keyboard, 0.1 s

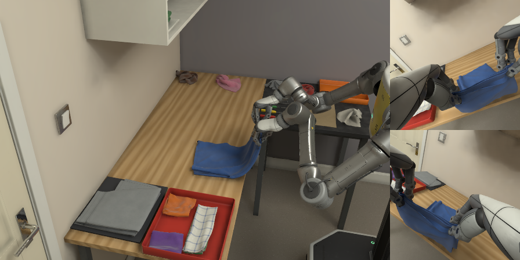R 308 976 1635, -16 97 -17, -98 -15 11, 0, tips 17 39 135, 26 54 136, 7 55 137, -11 52 132. L 293 975 1486, -12 97 20, 98 15 -11, 0, tips 17 -41 135, 26 -56 136, 9 -58 137, -11 -51 132. Base. Camera 1195, 0 53 85, 100 0 0

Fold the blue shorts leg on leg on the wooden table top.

-
